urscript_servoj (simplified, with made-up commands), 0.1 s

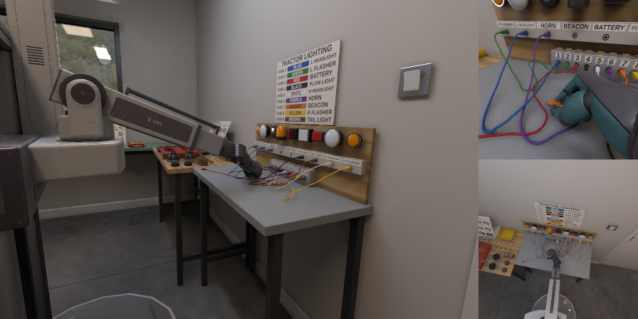R joints 4 69 90 58 -30 -24, 727 75 792, 19 59 -78, 98 -17 10, 0, tips 18 42 120, 16 62 122, 7 35 83, -8 30 74, -17 31 65. Torso joints 633. Base. Camera 20 -864 1074, 56 81 -17, 83 -56 2
servoj([0.0716, 1.2027, 0.090, 1.0046, -0.5278, -0.4257])
rq_move(255)
set_thumb([0.018, 0.042, 0.120])
set_index([0.016, 0.062, 0.122])
set_middle([0.007, 0.035, 0.083])
set_ring([-0.008, 0.030, 0.074])
set_little([-0.017, 0.031, 0.065])
set_torso([0.633])
set_base([0.000, 0.000, 0.0000])

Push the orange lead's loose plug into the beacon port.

servoj([0.0811, 1.2091, 0.088, 1.0005, -0.5384, -0.4249])
set_thumb([0.017, 0.058, 0.113])
set_index([0.018, 0.046, 0.118])
set_middle([0.007, 0.033, 0.079])
set_ring([-0.008, 0.030, 0.071])
set_little([-0.016, 0.030, 0.061])
